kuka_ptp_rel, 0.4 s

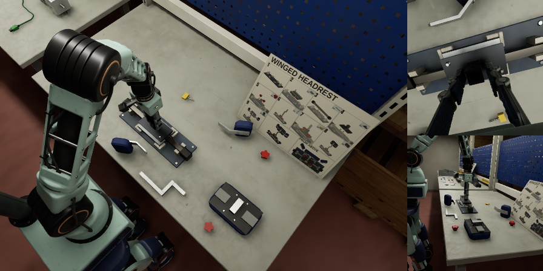R joints 3 31 29 123 -27 32 46, 400 153 942, 0 0 -100, -1 100 0, 41. Torso joints 435. Base. Camera 165 -324 1830, 33 30 -90, 68 -73 0

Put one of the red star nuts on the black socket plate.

PTP_REL {A1 6.41, A2 -7.65, A3 6.04, A4 -0.64, A5 6.95, A6 7.65, A7 -8.76}
